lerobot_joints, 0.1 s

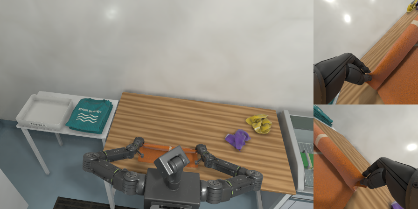R joints 57 62 -89 118 -6 -40 85, 530 -200 94, 43 13 -89, 85 26 45, 0, tips 12 33 105, 19 44 106, 2 40 105, -11 38 102, -24 40 92. L joints 61 63 -95 111 -11 -33 92, 548 197 84, 42 -13 -90, -86 27 -44, 0, tips 12 -32 105, 18 -43 106, 1 -41 105, -11 -38 102, -23 -40 92. Torso joints 741. Base. Camera -552 45 1651, 69 4 -72, 9 -100 3
{"right_j1.pos": 57.1, "right_j2.pos": 62.4, "right_j3.pos": -89.0, "right_j4.pos": 117.7, "right_j5.pos": -6.4, "right_j6.pos": -40.4, "right_j7.pos": 84.6, "right_grip.pos": 0, "right_thumb_x.pos": 12.1, "right_thumb_y.pos": 32.9, "right_thumb_z.pos": 104.8, "right_index_x.pos": 18.7, "right_index_y.pos": 44.3, "right_index_z.pos": 106.2, "right_middle_x.pos": 1.8, "right_middle_y.pos": 40.2, "right_middle_z.pos": 105.0, "right_ring_x.pos": -10.5, "right_ring_y.pos": 38.1, "right_ring_z.pos": 102.0, "right_little_x.pos": -23.6, "right_little_y.pos": 40.3, "right_little_z.pos": 91.9, "left_j1.pos": 61.3, "left_j2.pos": 62.7, "left_j3.pos": -94.8, "left_j4.pos": 110.7, "left_j5.pos": -10.8, "left_j6.pos": -32.7, "left_j7.pos": 92.4, "left_grip.pos": 0, "left_thumb_x.pos": 12.4, "left_thumb_y.pos": -31.6, "left_thumb_z.pos": 104.8, "left_index_x.pos": 18.2, "left_index_y.pos": -43.3, "left_index_z.pos": 105.8, "left_middle_x.pos": 1.4, "left_middle_y.pos": -41.5, "left_middle_z.pos": 105.5, "left_ring_x.pos": -10.8, "left_ring_y.pos": -38.2, "left_ring_z.pos": 102.2, "left_little_x.pos": -23.2, "left_little_y.pos": -39.9, "left_little_z.pos": 92.0, "t1.pos": 740.8, "forward.pos": 0.0, "left.pos": 0.0, "turn_left.pos": 0.0}

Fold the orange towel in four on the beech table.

{"right_j1.pos": 48.0, "right_j2.pos": 63.6, "right_j3.pos": -86.3, "right_j4.pos": 118.5, "right_j5.pos": -23.8, "right_j6.pos": -40.1, "right_j7.pos": 94.8, "right_grip.pos": 0, "right_thumb_x.pos": 17.2, "right_thumb_y.pos": 66.1, "right_thumb_z.pos": 86.1, "right_index_x.pos": 15.1, "right_index_y.pos": 22.4, "right_index_z.pos": 95.3, "right_middle_x.pos": 4.6, "right_middle_y.pos": 32.0, "right_middle_z.pos": 100.3, "right_ring_x.pos": -10.5, "right_ring_y.pos": 38.5, "right_ring_z.pos": 102.3, "right_little_x.pos": -23.6, "right_little_y.pos": 40.3, "right_little_z.pos": 91.9, "left_j1.pos": 51.1, "left_j2.pos": 63.4, "left_j3.pos": -89.7, "left_j4.pos": 111.1, "left_j5.pos": -29.4, "left_j6.pos": -34.1, "left_j7.pos": 104.1, "left_grip.pos": 0, "left_thumb_x.pos": 17.3, "left_thumb_y.pos": -64.3, "left_thumb_z.pos": 87.2, "left_index_x.pos": 15.4, "left_index_y.pos": -23.0, "left_index_z.pos": 95.4, "left_middle_x.pos": 4.5, "left_middle_y.pos": -32.2, "left_middle_z.pos": 100.2, "left_ring_x.pos": -10.8, "left_ring_y.pos": -38.9, "left_ring_z.pos": 102.2, "left_little_x.pos": -23.1, "left_little_y.pos": -39.9, "left_little_z.pos": 92.0, "t1.pos": 739.8, "forward.pos": 0.0, "left.pos": 0.2, "turn_left.pos": 0.0}
